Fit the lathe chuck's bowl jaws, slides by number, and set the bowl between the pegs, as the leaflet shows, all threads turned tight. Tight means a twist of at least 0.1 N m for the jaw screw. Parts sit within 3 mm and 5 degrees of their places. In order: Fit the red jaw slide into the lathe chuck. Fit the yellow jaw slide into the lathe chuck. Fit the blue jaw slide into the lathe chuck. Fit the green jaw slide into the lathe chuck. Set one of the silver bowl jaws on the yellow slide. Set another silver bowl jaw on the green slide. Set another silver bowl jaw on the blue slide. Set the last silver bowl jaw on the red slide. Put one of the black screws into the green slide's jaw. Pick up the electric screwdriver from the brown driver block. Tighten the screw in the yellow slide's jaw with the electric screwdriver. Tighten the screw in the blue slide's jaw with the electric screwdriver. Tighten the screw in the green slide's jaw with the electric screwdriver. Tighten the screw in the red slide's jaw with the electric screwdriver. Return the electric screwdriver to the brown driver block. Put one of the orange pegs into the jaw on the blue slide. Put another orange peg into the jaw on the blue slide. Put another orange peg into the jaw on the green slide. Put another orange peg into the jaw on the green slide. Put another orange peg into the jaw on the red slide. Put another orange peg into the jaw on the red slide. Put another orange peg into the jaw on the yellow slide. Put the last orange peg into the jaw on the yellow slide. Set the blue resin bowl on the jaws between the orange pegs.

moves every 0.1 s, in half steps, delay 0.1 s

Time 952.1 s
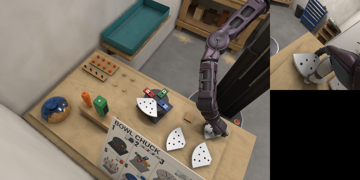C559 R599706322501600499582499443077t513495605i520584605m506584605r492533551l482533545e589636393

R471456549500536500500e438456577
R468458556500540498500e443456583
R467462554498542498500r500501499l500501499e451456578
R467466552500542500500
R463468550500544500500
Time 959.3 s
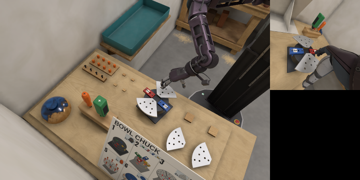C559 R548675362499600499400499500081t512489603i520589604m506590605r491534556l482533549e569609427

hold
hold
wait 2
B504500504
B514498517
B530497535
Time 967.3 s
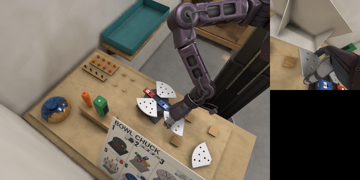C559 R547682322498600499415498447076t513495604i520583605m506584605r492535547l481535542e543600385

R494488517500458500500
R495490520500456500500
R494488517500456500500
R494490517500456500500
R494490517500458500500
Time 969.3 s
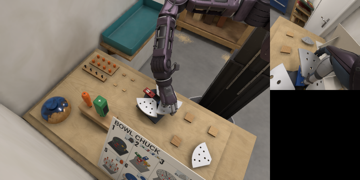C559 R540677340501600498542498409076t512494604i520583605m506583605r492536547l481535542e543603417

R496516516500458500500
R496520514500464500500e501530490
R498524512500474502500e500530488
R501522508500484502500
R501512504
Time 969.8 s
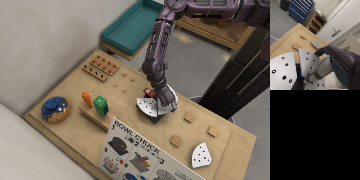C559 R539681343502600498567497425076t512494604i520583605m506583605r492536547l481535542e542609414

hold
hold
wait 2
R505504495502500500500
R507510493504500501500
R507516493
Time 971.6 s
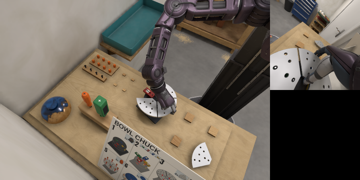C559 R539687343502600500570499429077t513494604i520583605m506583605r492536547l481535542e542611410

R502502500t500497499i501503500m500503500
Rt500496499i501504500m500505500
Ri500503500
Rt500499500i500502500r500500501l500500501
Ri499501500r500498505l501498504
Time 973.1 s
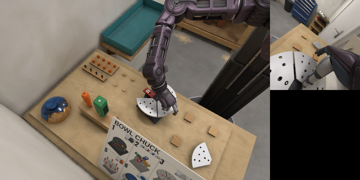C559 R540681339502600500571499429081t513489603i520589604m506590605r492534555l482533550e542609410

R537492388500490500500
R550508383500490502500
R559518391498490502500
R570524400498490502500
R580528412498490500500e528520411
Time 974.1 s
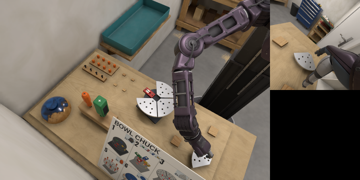C559 R571691294502600499582498442081t513489603i520589604m506590605r492534556l482533550e551617367

R549530480500496502500
R523520493
R510510497
hold
R504500501
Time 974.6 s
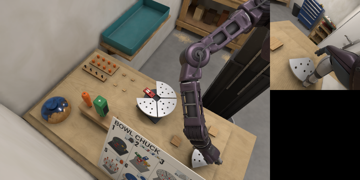C559 R579696291501600499583499444081t513489603i520589604m506590605r492534556l482533550e556621360

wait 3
R504514501
R506530499
R506544499
R504544499
R502538500
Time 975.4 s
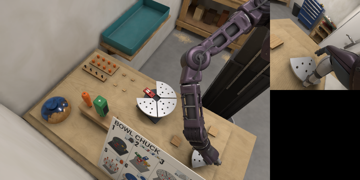C559 R580701290501600499583498444081t513489603i520589604m506590605r492534556l482533550e558625359

R504526501t500505501i500495501m500495500
R502516502
Rt500506501i500494500m500494500
R502502500t500502501i500499500m500495500
Rt500504501i500499500m500499500
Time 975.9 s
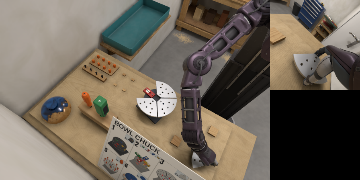C559 R580707290501600499583498444080t513493604i520585605m506585605r492534556l482533550e560630358

Rt500514503i500495502m500496501r500500499l501500499
Rt500523502i500490502m500492501r500500497l501500498
Rt501527501i499486502m500487500
Rl501500498
Rr500500498l501500498
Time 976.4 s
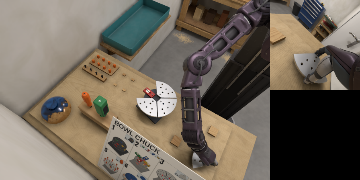C559 R580708290501600499583498444077t513495604i520584605m506584605r492534553l483533548e561630358

Ri499486502r500500498
Rr500500498l500500498
R504492501
R506476503m499487500r500500498l500500498
R511454508500498500500e477460509
R520430517r500500498l500501499e466440516
R533416526500498500500e461428521
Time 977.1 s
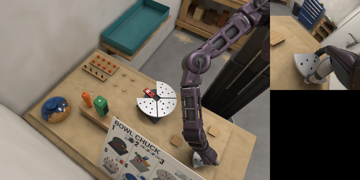C559 R580704291501600499583498445077t513495604i520584605m505584605r492534550l483533544e558627359

R542406534500496500500e462422525
R548408536r499501499l500501499e471422520
R551408539500496500500e477420521
R551416539500496498500e484426518
R549428539502496498500
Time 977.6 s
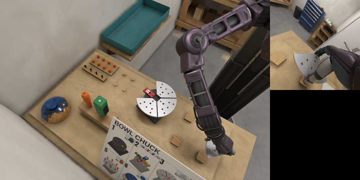C559 R590683298501600499585499447077t513495604i520584605m505584605r492534548l482534543e550608364

R542450532502496500500m500487500r500501499l500501500
R531478522
R519496513500498500500
hold
hold
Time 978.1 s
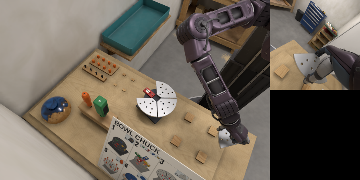C559 R598673305501600499586499449077t513495604i520584605m505584605r491535547l482535543e549598366

hold
B500497498
B499487493
B498473486
B497460479
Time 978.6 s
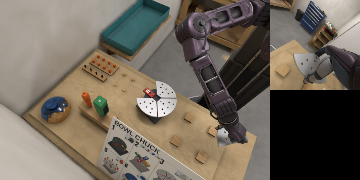C559 R596673307501600500585499448077t513495604i520584605m505584605r491535547l482535543e548598368

B497451474
B496447471
Rt500525501r500501500 B496448472
B496455476
B498465481
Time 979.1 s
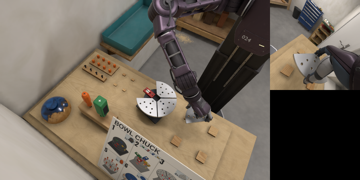C559 R567673331502600499580498440077t513495604i520584605m505584605r492536547l482535543e527598394

B499479488
B500490494
B503489494
B507478488
B511463480
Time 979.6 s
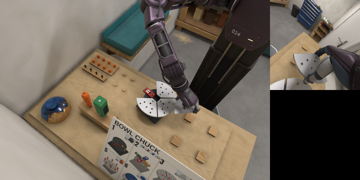C559 R559673338501600499578499437077t512495604i520584605m505584605r492536547l482535543e518598405

B513452474
B514447472
B514449473
B513455476
B510466481
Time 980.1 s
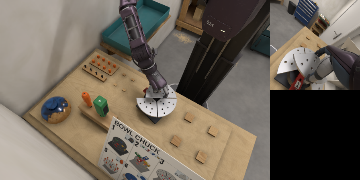C559 R529674357502600499572498431077t512495604i520584605m505584605r492536547l482535543e496598427

B506480489
hold
hold
hold
hold
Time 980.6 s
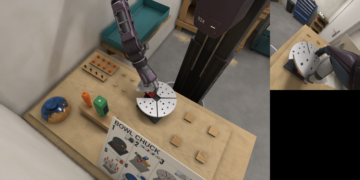C559 R519673364501600499570498428077t512495604i520584605m505584605r492536547l482535543e488598435

hold
hold
hold
hold
R504520499
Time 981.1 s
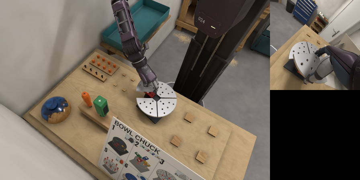C559 R519673364501600499570498428077t512495604i520584605m505584605r492536547l482535543e488598436

R502540500
R502550502
R502540500
R504526499
R504514499
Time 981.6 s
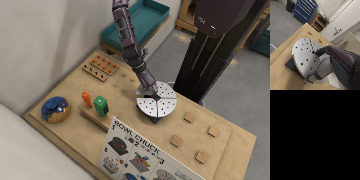C559 R519681364502600499570498428077t512495604i520584605m505584605r492536547l482535543e488604435

R502504500502502502500
hold
hold
hold
hold
R506504499500498500500
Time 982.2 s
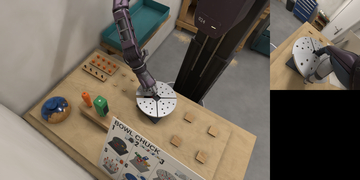C559 R519683364501600500569499428077t512495604i520584605m505584605r492536547l482535543e488605434

R506510499498496498500
R506516499
R504514501
R504510501
hold
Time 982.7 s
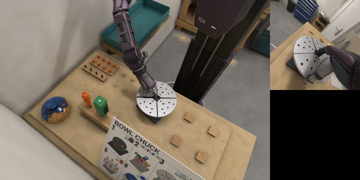C559 R520686364502600499570498429077t512495604i520584605m505584605r492536547l482535543e488608434

hold
hold
R502498500
hold
hold
R504502501
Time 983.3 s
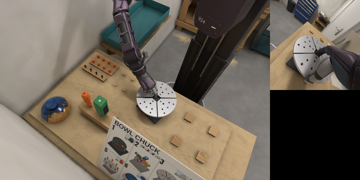C559 R519687364502600499570498429077t512495604i519584605m505584605r492536547l482535543e489609434

R504508501t500518502i500489502m500490501
Rt500506501i500496501m500497500
R502504500t500499500i500501500m500501500
Rt500498500i500503500m500503500
Rt500497499i500504499m500505500
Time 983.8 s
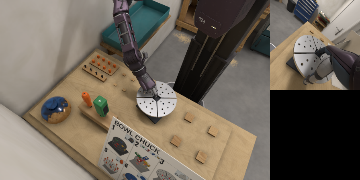C559 R520688364502600499570498429078t512494604i520585605m505585605r492536547l482535543e489609434

hold
Rm500502500
Rt500499500r500498502l500498502
Rr500499502l500499502
Rr500499506l500499504
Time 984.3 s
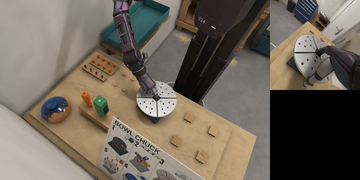C559 R519688364502600499570498429081t512490603i520589604m505590605r492536548l482535544e489610434

Rt501500500r500499505
Rr500500503
Rr500500502l500500501
Rr500500502l500500501
Rl500500501
Rl501499502
hold
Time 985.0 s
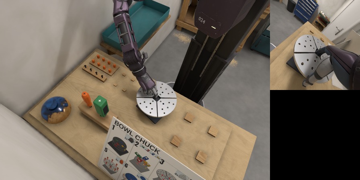C559 R519688364502600499571498429081t513490603i520589604m505590605r492534555l482533549e489610434

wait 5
R504496499e501490492
R502482500e498476500
R498466502500502502500t500509501i500493501m500494500e497472506
R476454513500508502500t500516501i500484501m500488500e490470531
R452454526502516500500t500515501i500486501m500488500e487468551
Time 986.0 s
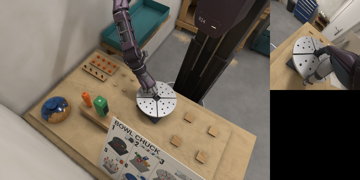C559 R519684364501600499570498429078t513495604i520584605m505586605r492534555l482533550e488606434

R424468542502524500500t499512500i500488500m500488500e487478569
R409480549502528500500t499514500i500488500m500488500
R402498552500530502500t500514500i500489500m500488500
R402508552500530502500t500512500i500488500m500488500
R400512552500532502500t500503500i500495500m500488500e500512559
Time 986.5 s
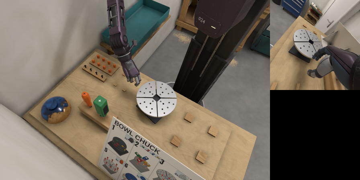C559 R501679374501600499556499417038t512516605i520565605m505568605r492534555l482533550e486602449

R400518554502532500500t500503500i500494500m500495500e503516553
R400524554502532500500t500503500m500495500e504516543
R402530552502530500500t501506499i500496499m500498499
R403534550502530502500t500501500i500499500m500499500
R409540549502528502500m500499500
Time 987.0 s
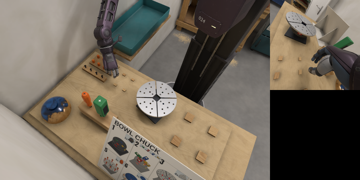C559 R475684388501600500530500405019t513524604i520555605m505556605r492534555l482533550e487607461

R415548545502528502500t500499500
R424554541500524502500
R450550526500516502500
R474540513500508502500
R494524503500504502500
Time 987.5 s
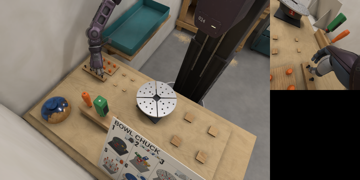C559 R457696397500600500512500401020t513523604i520555606m505555605r492534555l482533550e489617463

R500512502
R502502500
hold
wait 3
R505514495
R507528491e500518482
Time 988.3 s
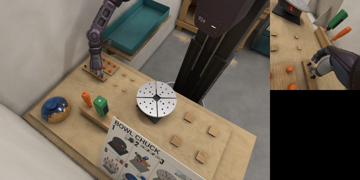C559 R456698398500600500510500401020t513523604i520555606m505555605r492534555l482533550e489619462

R507536493e501520478
R504528497t500504500i500494500m500495500e502518486
R502516500e503516492
R502508500t500504500i500494500m500495500e504514499
Rt500504500m500496500
